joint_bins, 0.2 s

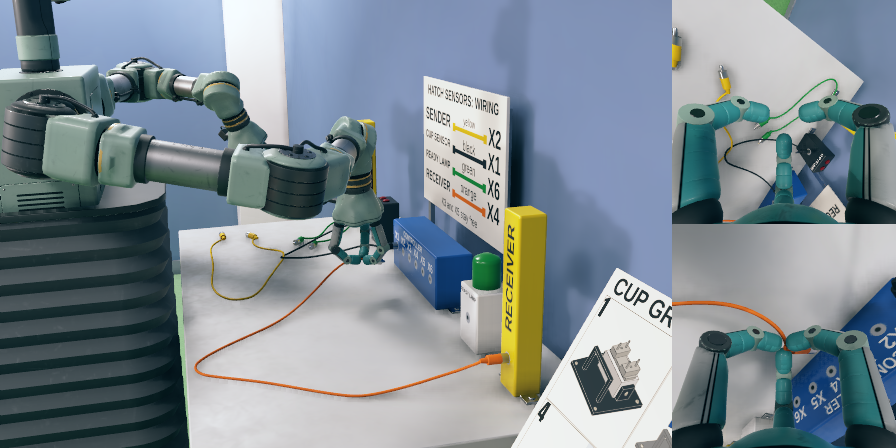R joints 78 19 -81 86 107 -101 90, 557 -35 63, 10 13 -99, 99 11 11, 7, tips 0 -11 133, 10 5 133, -10 5 133. L joints 98 78 -100 131 -146 99 83, 435 411 140, 39 19 -90, 45 81 37, 34, tips 0 25 133, 21 -12 133, -21 -12 133. Torso joints 395. Base. Camera 234 -1381 530, 19 94 -27, 98 -21 -3

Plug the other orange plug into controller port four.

125 125 130 111 126 132 119 0 128 128 128 128 128 128 128 128 128 128 128 128 128 128 128 128 60 128 128 128 128 128 128 128 128 128 128 128 128 128
